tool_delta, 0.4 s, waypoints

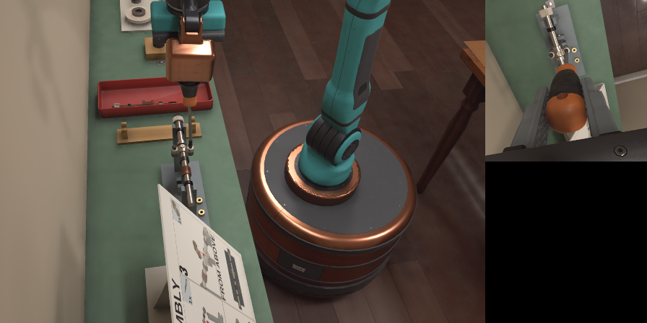R -53 505 638, 1 100 0, 99 -1 14, 31. Camera 1684, 6 75 66, 100 -8 0

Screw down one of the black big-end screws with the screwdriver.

R498502501500501616469
